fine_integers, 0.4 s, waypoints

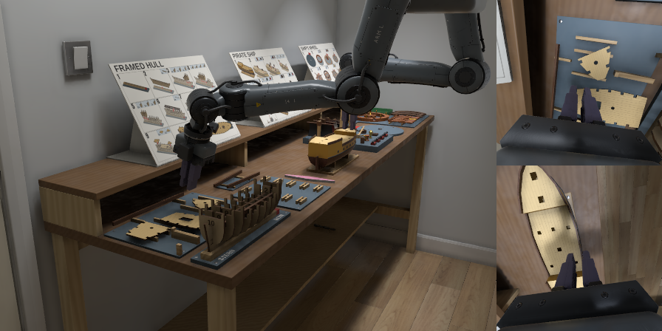R 302 -271 942, 0 0 -100, -100 1 0, 16. L 505 362 889, 26 -1 -97, -96 5 -26, 13. Base. Camera -215 1296 1277, 48 -83 -28, -86 -50 -1
30162,-27109,94235,-22105,22280,55,1603,50505,36224,88906,-20318,21351,-2845,1282,0,0,0

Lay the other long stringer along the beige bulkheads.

30172,-27109,94236,-21952,22359,101,1603,56731,34831,87181,-19691,21015,-3638,1282,-7,50,1
